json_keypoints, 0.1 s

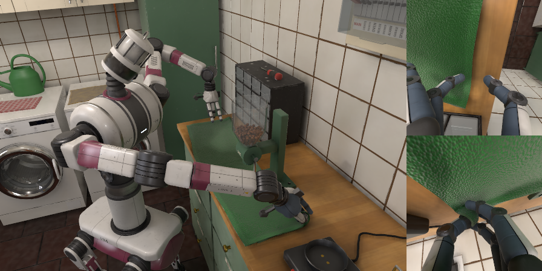R 826 13 913, 41 52 -75, -62 76 19, 0, tips 0 -4 145, 23 -7 142, 0 13 149, -23 -6 143. L 215 554 920, 3 -6 -100, -69 72 -7, 34, tips 0 27 145, 23 -102 130, 0 -25 146, -23 -103 129. Camera 920 -774 1640, -43 76 -49, 88 47 -6
{"right": {"points": [776.3, -50.1, 1002.4, 832.2, 4.9, 911.0, 819.8, 20.2, 914.8], "thumb": [0.0, -4.2, 145.2], "index": [23.0, -6.5, 142.5], "middle": [0.0, 13.3, 148.8], "ring": [-23.0, -5.6, 143.1]}, "left": {"points": [211.2, 561.9, 1040.1, 196.3, 573.8, 918.5, 234.0, 534.6, 922.3], "thumb": [0.0, 26.9, 144.7], "index": [23.0, -102.1, 129.7], "middle": [0.0, -25.3, 146.2], "ring": [-23.0, -102.6, 129.2]}}

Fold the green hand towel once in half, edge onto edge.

{"right": {"points": [776.5, -50.0, 1000.1, 832.5, 5.1, 908.8, 820.1, 20.3, 912.6], "thumb": [0.0, 10.0, 137.5], "index": [23.0, -6.4, 142.7], "middle": [0.0, -2.0, 143.2], "ring": [-23.0, -5.4, 143.6]}, "left": {"points": [192.1, 545.9, 1036.7, 169.8, 548.6, 915.7, 207.8, 509.7, 920.1], "thumb": [0.0, 27.0, 144.6], "index": [23.0, -102.5, 129.5], "middle": [0.0, -25.7, 146.4], "ring": [-23.0, -102.2, 129.3]}}
